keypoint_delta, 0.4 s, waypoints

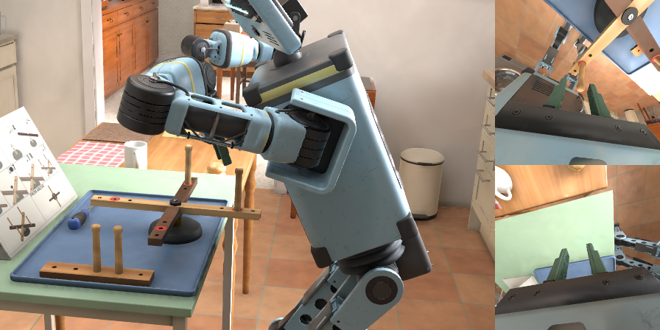R -144 543 2093, -1 100 0, 99 1 -11, 35. L -40 526 1637, 32 94 11, -32 -1 95, 40. Base. Camera 759, 1 32 95, 100 -4 0

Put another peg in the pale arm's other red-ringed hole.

R500500500 L375524401499501499499500499 B500500500
